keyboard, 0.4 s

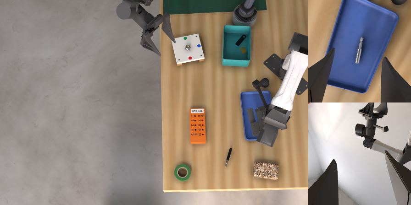R -50 1419 761, 69 17 -71, 71 5 70, 75. L 299 1540 554, -3 95 31, 98 -4 20, 75. Camera 1627, -6 93 36, 100 7 0

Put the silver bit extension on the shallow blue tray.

L> r15 s4 i3
